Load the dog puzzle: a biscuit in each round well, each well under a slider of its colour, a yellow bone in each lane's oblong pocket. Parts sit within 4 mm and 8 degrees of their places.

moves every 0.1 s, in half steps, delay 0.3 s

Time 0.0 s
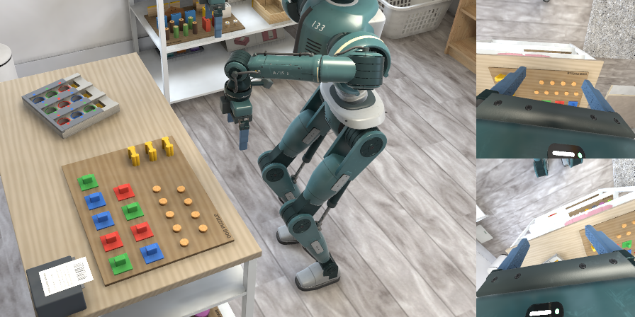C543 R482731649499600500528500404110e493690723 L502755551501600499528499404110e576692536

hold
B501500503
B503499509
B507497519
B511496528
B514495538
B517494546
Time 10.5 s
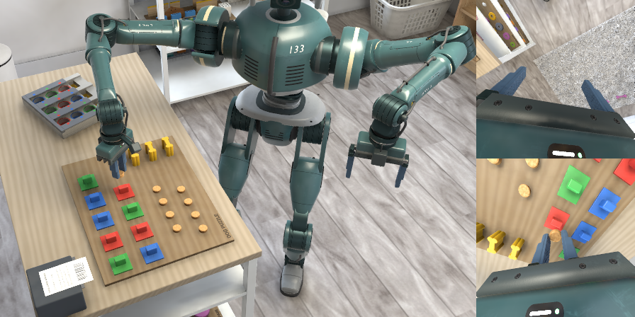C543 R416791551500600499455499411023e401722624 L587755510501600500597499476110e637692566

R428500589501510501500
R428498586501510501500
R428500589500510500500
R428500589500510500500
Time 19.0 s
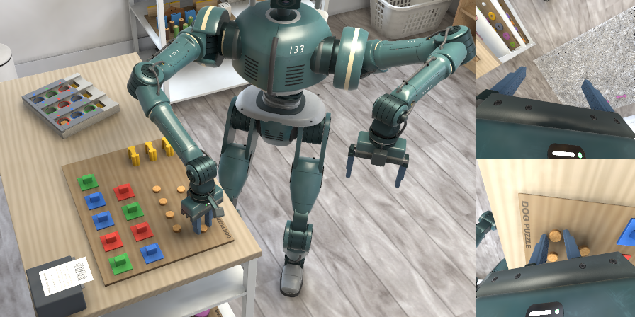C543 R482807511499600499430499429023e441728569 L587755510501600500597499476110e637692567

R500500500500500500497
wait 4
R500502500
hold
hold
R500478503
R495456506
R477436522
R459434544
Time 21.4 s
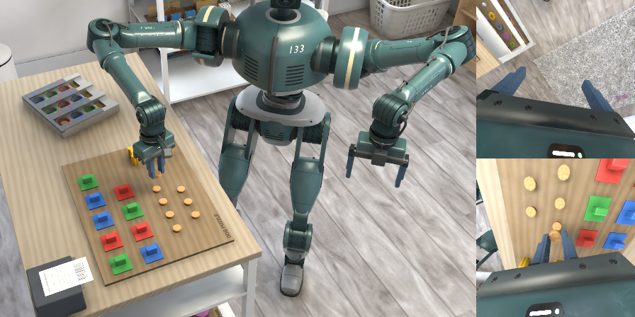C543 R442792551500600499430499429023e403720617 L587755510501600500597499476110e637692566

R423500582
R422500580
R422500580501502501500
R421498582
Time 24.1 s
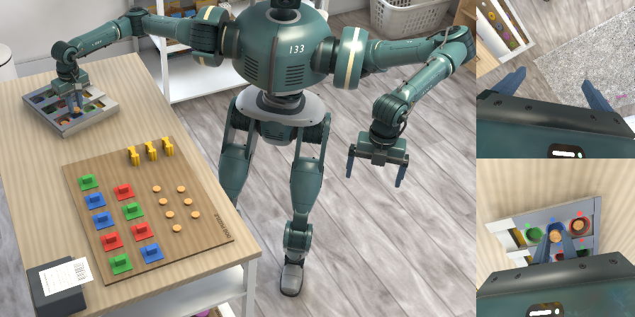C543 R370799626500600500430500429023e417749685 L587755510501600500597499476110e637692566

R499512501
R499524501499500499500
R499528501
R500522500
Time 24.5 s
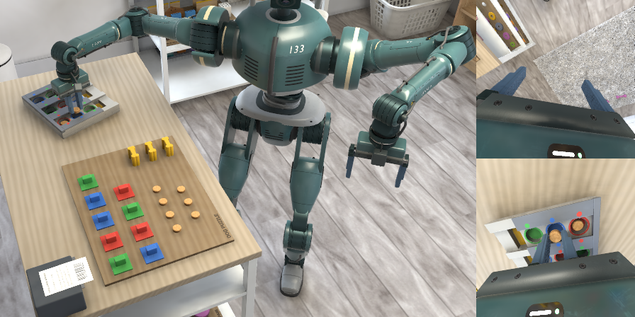C543 R369800626500600500430500429023e417749685 L587755510501600500597499476110e637692566

R500512500
hold
R500500500
hold
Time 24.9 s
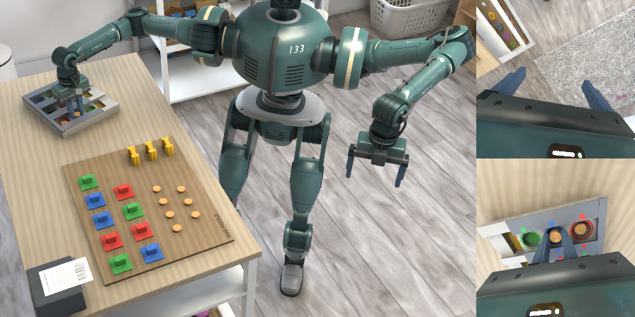C543 R369805626500600499430500429023e417749685 L587755510501600500597499476110e637692566

R500500500499500501505
hold
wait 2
R500496500
R501478499e498506496
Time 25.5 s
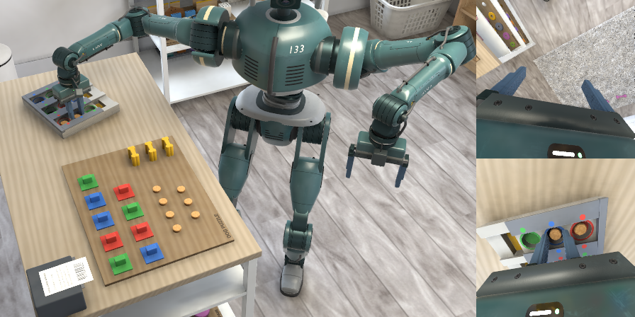C543 R369805626500600499430499429028e417750686 L587755510501600500597499476110e637692566

R507458493
R524452468
R545458441501500499510
R560472422e475488471
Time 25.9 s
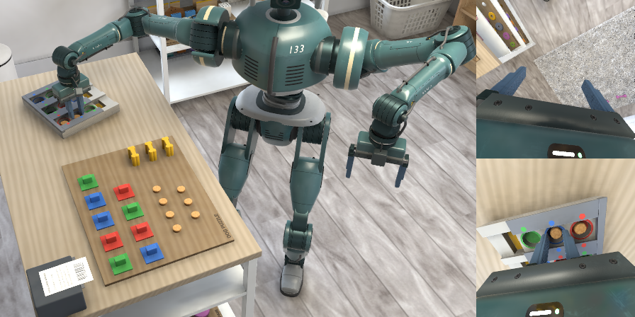C543 R370802626500600499430499429028e417750685 L587755510501600500597499476110e637692566

R567488417e475492468
R568496416e470486459
R568500413e467480453
R568500413e466474446
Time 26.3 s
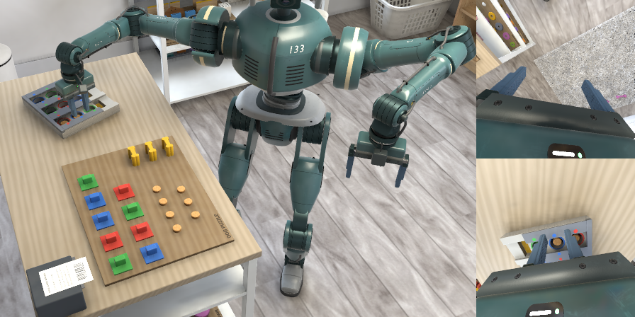C543 R380794613500600499430499429038e413747680 L587755510501600500597499476110e637692566

R568500413
R568500413
R568502413
R569502414
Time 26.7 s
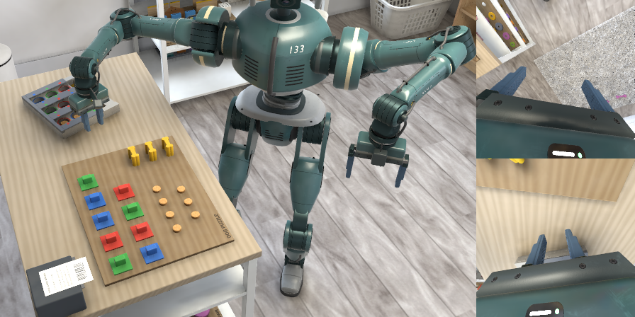C543 R395794595500600500430500429038e405742668 L587755510501600500597499476110e637692566

R569500414
R566500414
R566500414e497456395
R568500413497498500500e505456392
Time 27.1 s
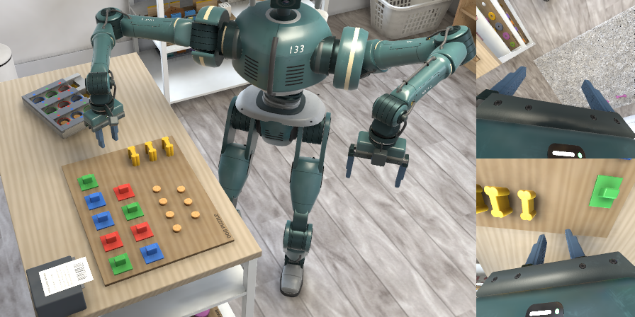C543 R410794577500600500430500429038e399732649 L587755510501600500597499476110e637692567

R566498414
R569500414
R568500413
R568500413
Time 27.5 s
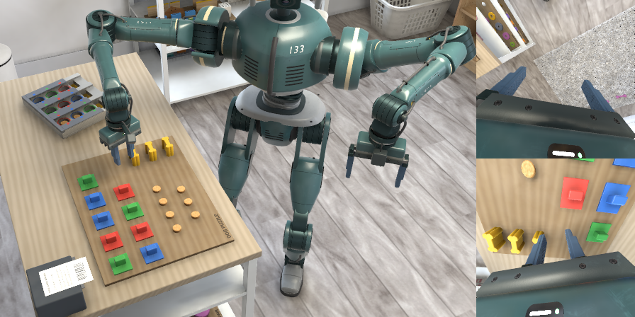C543 R424794559500600500430500429038e400723625 L587755510501600500597499476110e637692566

R568500416
R568500416e552492403
R566500414e558492409
R566502414500500500500
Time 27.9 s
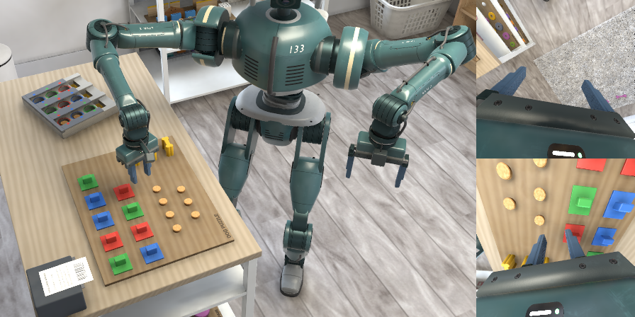C543 R439794540500600500430500429038e408720603 L587755510501600500597499476110e637692566

R567506417
R561516426
R552524436
R533530456
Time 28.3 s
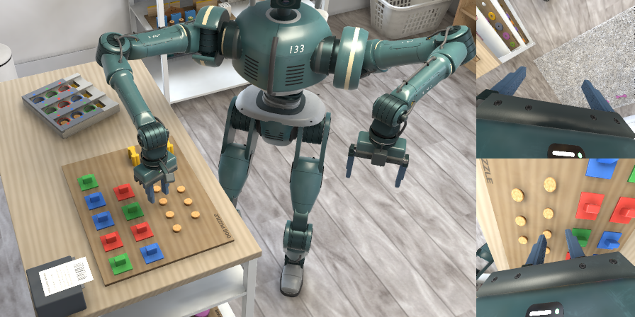C543 R454794522500600500430500429038e422720584 L587755510501600500597499476110e637692566

R515530478
R503518494
R499506499
hold
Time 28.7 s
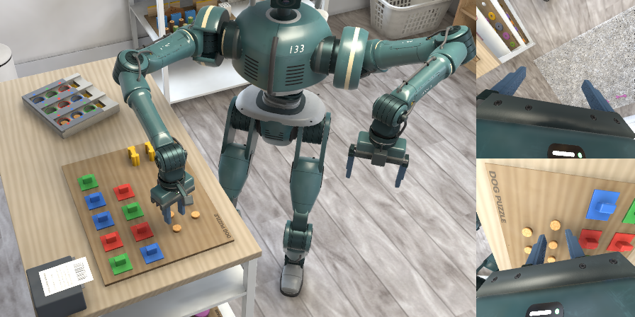C543 R464799511500600500430500429038e432725575 L587755510501600500597499476110e637692566

hold
hold
hold
R501500501
hold
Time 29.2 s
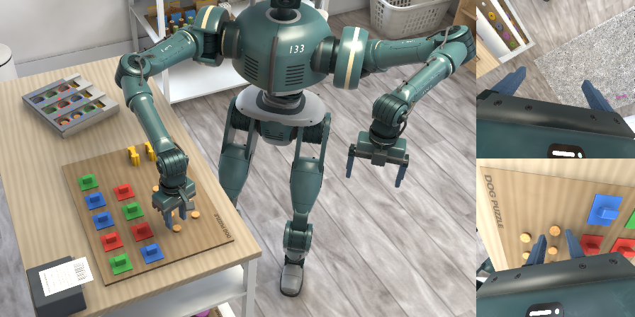C543 R464801510500600500430499429038e432725575 L587755510501600500597499476110e637692566

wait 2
R500516500
R500530500
R501532501
R500520500499500499483
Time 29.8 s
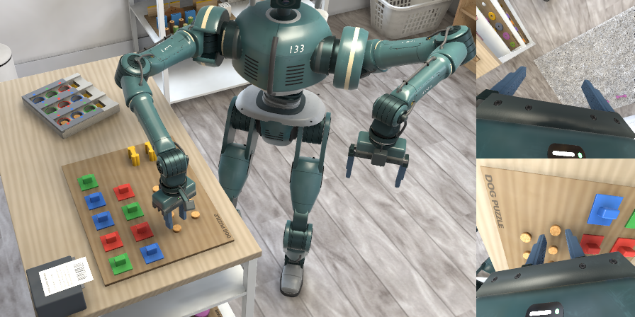C543 R464802510500600499430499429038e432726575 L587755510501600500597499476110e637692566

R500512500
hold
R500502500
hold
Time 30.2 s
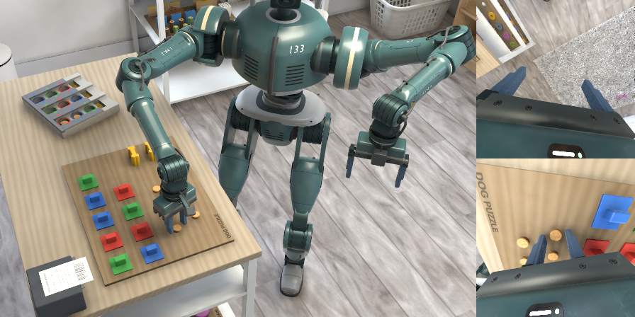C543 R464807510500600499430500429029e432729575 L587755510501600500597499476110e637692566

hold
R499480501500500500497
R496456507
R481436526
R465434552e451450550
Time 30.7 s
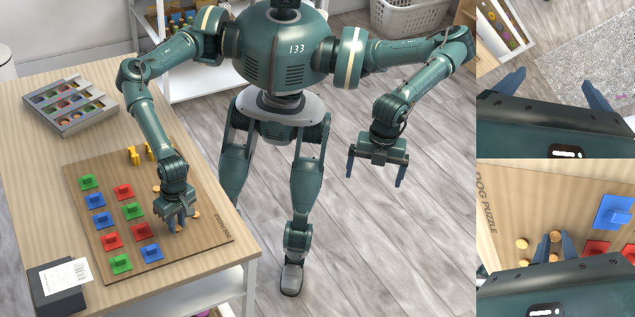C543 R464807510500600499430499429023e431728575 L587755510501600500597499476110e637692566

R450452574
R442474585
R437492591501500501500
R437498594
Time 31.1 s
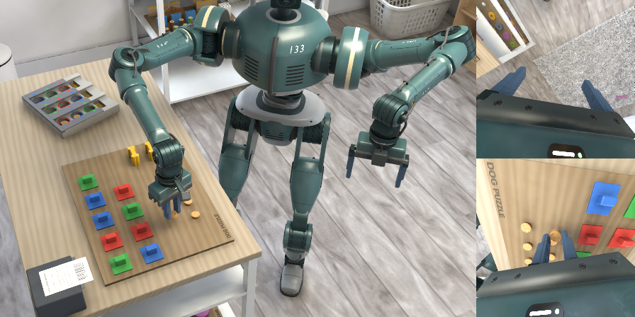C543 R459794518500600498430499429023e422719585 L587755510501600500597499476110e637692566

R438500595
R437500594
R437500594
R437500594
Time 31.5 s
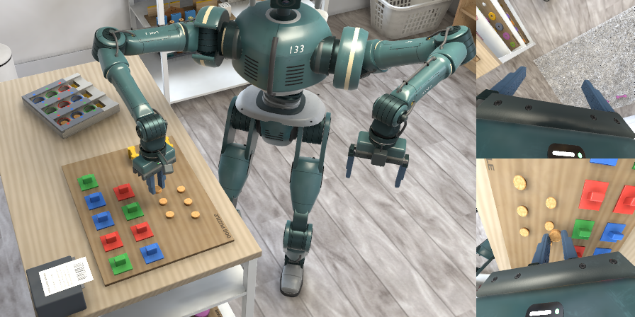C543 R445792538500600499430499429023e408719604 L587755510501600500597499476110e637692566

R437500594
R437500594
R438500593
R437500594
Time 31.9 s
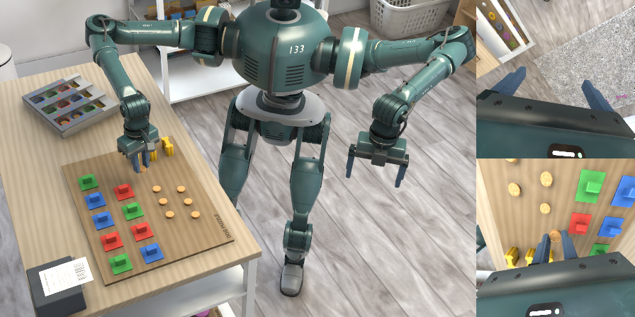C543 R432792557500600498430499428023e400724629 L587755510501600500597499476110e637692566

R437500594503502500500
R437500594e528558605
R437500594e536560599
R437500594e544558593
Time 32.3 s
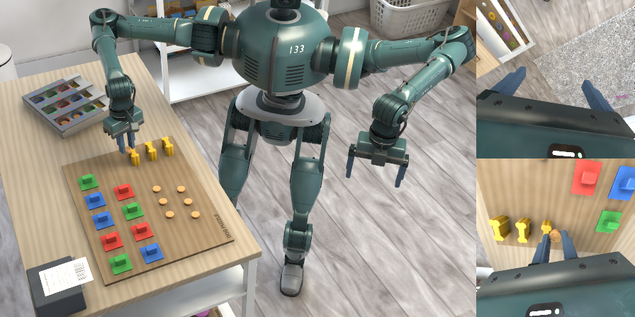C543 R418792577500600498430499429023e400734654 L587755510501600500597499476110e637692566

R437500594e548548583
R437500594e551540575
R437500594e546514565
R435500596e543492559
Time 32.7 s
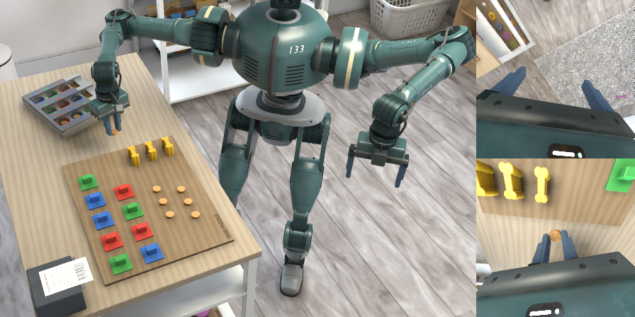C543 R405792597500600499430499429023e410747675 L587755510501600500597499476110e637692566

R435500596e540482554
R437504591e535490541
R443514584501500501500e532500533
R451524572e526502525
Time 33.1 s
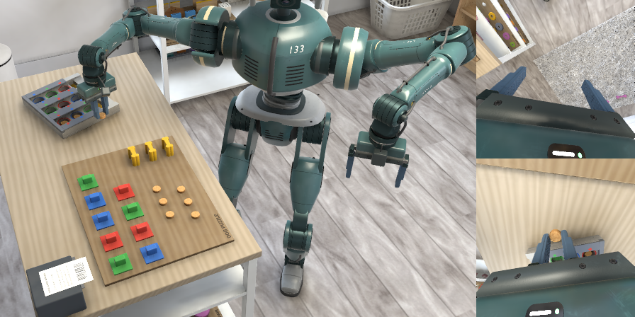C543 R391793617501600499430499429023e419748689 L587755510501600500597499476110e637692566

R469528548e516506512
R484528523503500500500
R493520507
hold
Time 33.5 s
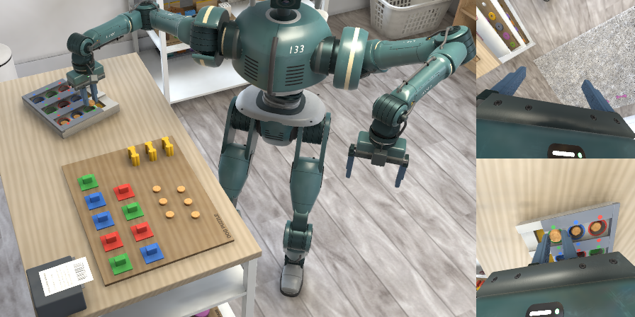C543 R380796633500600499430500429023e425748694 L587755510501600500597499476110e637692567

hold
hold
hold
R500512500499500501500
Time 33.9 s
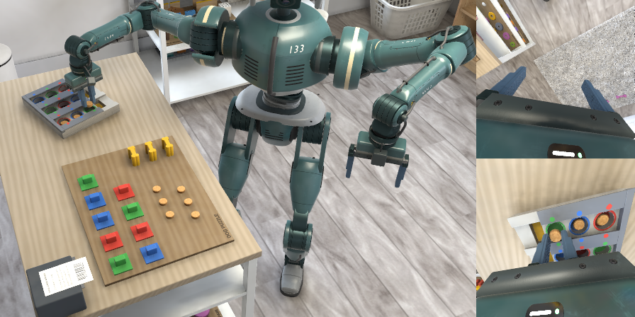C543 R378800635500600500430500429023e425748694 L587755510501600500597499476110e637692566

R500524500
R501526501
R500522500
R500512500499500499500
R500504500
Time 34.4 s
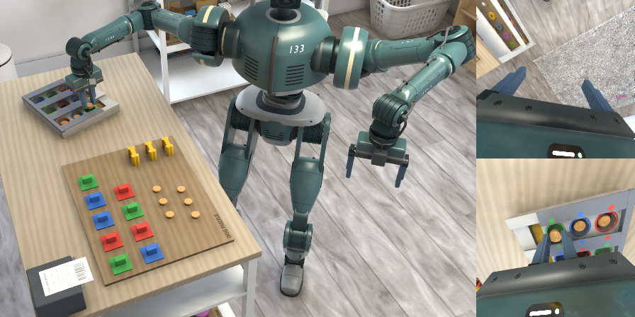C543 R378803635500600500430500429023e426748695 L587755510501600500597499476110e637692566

hold
hold
R500500500500500500505
hold
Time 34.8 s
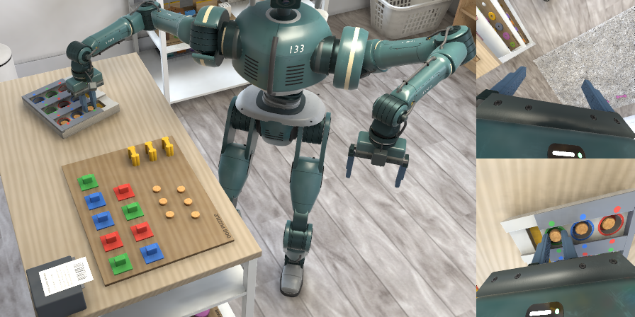C543 R378805635500600499430499429023e426749695 L587755510501600500597499476110e637692566

hold
hold
R500488500
R501468499e500500500
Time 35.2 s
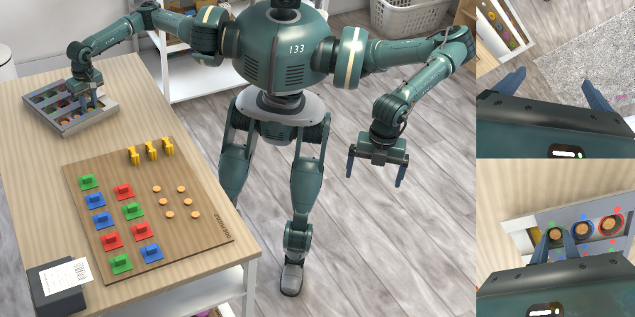C543 R378805635500600499430499429028e426749695 L587755510501600500597499476110e637692566

R515454481e496502496
R537452455
R554464433500500500510
R565480421e472494474
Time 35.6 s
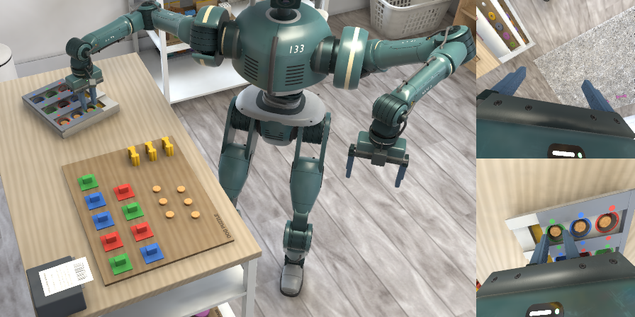C543 R380799634500600499430499429028e425749694 L587755510501600500597499476110e637692566

R568494419e466496466
R569498417500500500500e460492457
R569500417e456484451
R571500416e453480442
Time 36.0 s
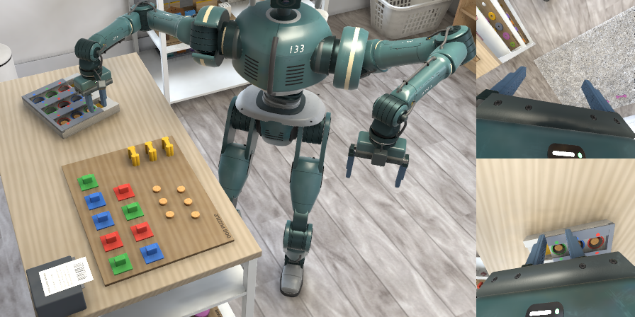C543 R393794618500600499430499429038e420747689 L587755510501600500597499476110e637692566

R571502416e451476432
R571502416e452476422
R569500417
R569498417
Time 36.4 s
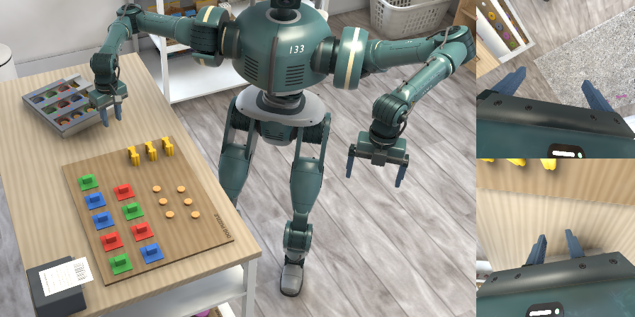C543 R408794601500600500430500429038e410743676 L587755510501600500597499476110e637692567

R571502418
R571500416
R571500416
R571500416
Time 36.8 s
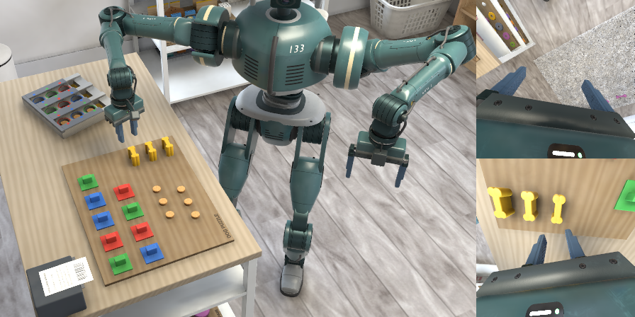C543 R423794583500600500430500429038e401734655 L587755510501600500597499476110e637692566

R571500416
R571500416
R569500417499498499500
R569500417e536478391
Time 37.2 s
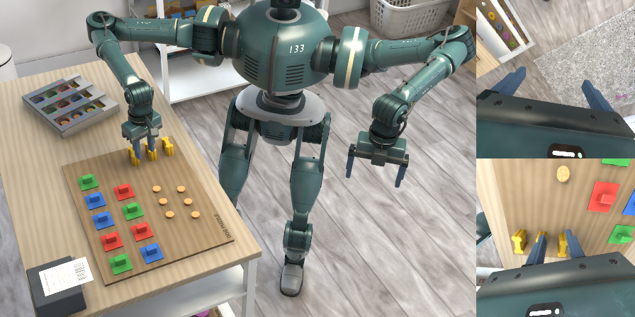C543 R439794566500600500430500429038e400726629 L587755510501600500597499476110e637692566

R571500416
R569498417
R569500417
R568504419
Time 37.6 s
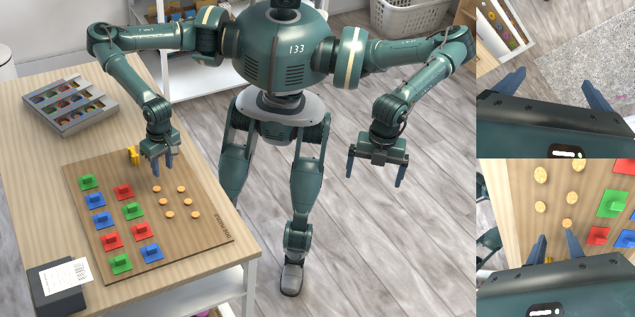C543 R454794548500600500430500429038e407722604 L587755510501600500597499476110e637693567

R567510423
R560520430
R544526448
R523530470
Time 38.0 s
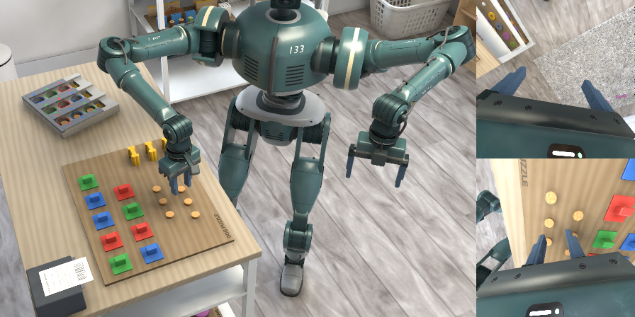C543 R469795531500600500430500428038e420722585 L587755510501600500597499476110e637692567

R508524488
R501512496
hold
hold
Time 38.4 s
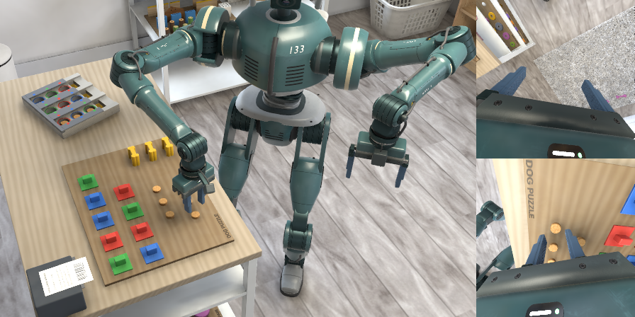C543 R476800523500600500430500428038e428726578 L587755510501600500597499476110e637692567

hold
R499516501e501502499
R500532500e504510496
R501534501499500501500e504512496
R500524500499500501483
